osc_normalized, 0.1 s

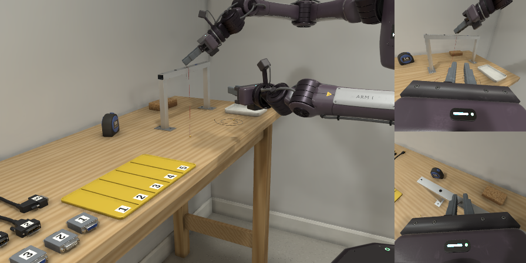R 642 -458 208, 77 -14 -62, -18 -98 0, 13. L 555 -211 145, 26 -97 -4, -97 -26 0, 17. Camera 968 863 384, -25 -92 -31, -96 27 -3

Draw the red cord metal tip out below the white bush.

[-0.034, 0.007, 0.012, -0.003, -0.011, 0.014, 0.76, 0.000, 0.000, 0.000, 0.000, 0.000, 0.000, 0.69]
